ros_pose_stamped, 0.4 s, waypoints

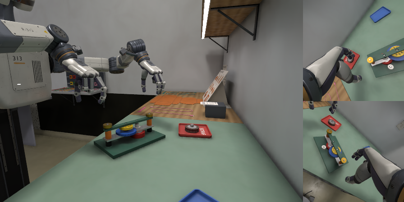R 460 -89 1012, 1 0 -100, 100 -1 1, 70, tips 15 4 125, 24 89 125, 6 89 126, -10 40 64, -22 40 58. L 626 143 1013, 0 0 -100, -89 46 0, 70, tips 15 -4 124, 23 -90 125, 6 -89 125, -10 -40 66, -21 -39 59. Base. Camera 781 -603 1121, -20 96 -20, 98 20 0
right_pose: {position: {x: 0.4596, y: -0.0892, z: 1.0123}, orientation: {x: 0.711, y: 0.703, z: 0.004, w: 0.002}}
right_gripper: {position: 0.0702}
right_thumb: {thumb_x: 0.0145, thumb_y: 0.0039, thumb_z: 0.1246}
right_index: {index_x: 0.0242, index_y: 0.0887, index_z: 0.1251}
right_middle: {middle_x: 0.0063, middle_y: 0.0894, middle_z: 0.1256}
right_ring: {ring_x: -0.0100, ring_y: 0.0401, ring_z: 0.0641}
right_little: {little_x: -0.0218, little_y: 0.0397, little_z: 0.0579}
left_pose: {position: {x: 0.6264, y: 0.1426, z: 1.0127}, orientation: {x: -0.520, y: 0.854, z: 0.001, w: 0.001}}
left_gripper: {position: 0.0703}
left_thumb: {thumb_x: 0.0153, thumb_y: -0.0042, thumb_z: 0.1241}
left_index: {index_x: 0.0232, index_y: -0.0896, index_z: 0.1250}
left_middle: {middle_x: 0.0064, middle_y: -0.0893, middle_z: 0.1251}
left_ring: {ring_x: -0.0103, ring_y: -0.0398, ring_z: 0.0656}
left_little: {little_x: -0.0213, little_y: -0.0392, little_z: 0.0591}
base: {forward: 0.0000, left: 0.0000, turn_left: 0.000}

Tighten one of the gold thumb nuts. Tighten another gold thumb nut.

right_pose: {position: {x: 0.4300, y: -0.0998, z: 1.0310}, orientation: {x: 0.678, y: 0.735, z: 0.000, w: 0.000}}
right_gripper: {position: 0.0712}
right_thumb: {thumb_x: 0.0146, thumb_y: 0.0037, thumb_z: 0.1244}
right_index: {index_x: 0.0242, index_y: 0.0889, index_z: 0.1251}
right_middle: {middle_x: 0.0066, middle_y: 0.0892, middle_z: 0.1247}
right_ring: {ring_x: -0.0100, ring_y: 0.0401, ring_z: 0.0644}
right_little: {little_x: -0.0215, little_y: 0.0396, little_z: 0.0582}
left_pose: {position: {x: 0.6264, y: 0.1739, z: 1.0309}, orientation: {x: -0.675, y: 0.738, z: -0.001, w: -0.002}}
left_gripper: {position: 0.0700}
left_thumb: {thumb_x: 0.0157, thumb_y: -0.0039, thumb_z: 0.1240}
left_index: {index_x: 0.0233, index_y: -0.0894, index_z: 0.1250}
left_middle: {middle_x: 0.0063, middle_y: -0.0897, middle_z: 0.1251}
left_ring: {ring_x: -0.0103, ring_y: -0.0398, ring_z: 0.0660}
left_little: {little_x: -0.0210, little_y: -0.0395, little_z: 0.0595}
base: {forward: -0.0002, left: 0.0000, turn_left: 0.000}
